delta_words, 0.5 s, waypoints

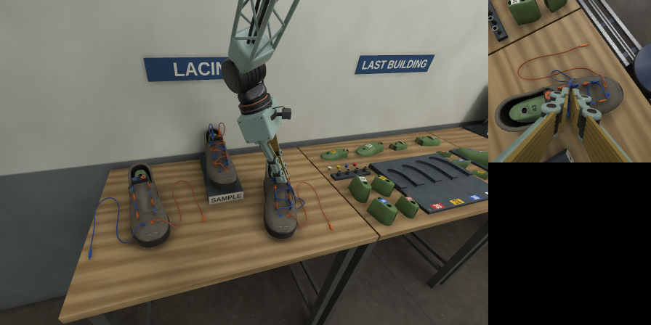R 134 435 569, 39 92 -5, -35 10 -93, 5. Camera 585, 2 56 83, 100 -3 0

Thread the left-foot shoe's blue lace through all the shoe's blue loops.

R down 6 tipaway 6 tipleft 15 close 5
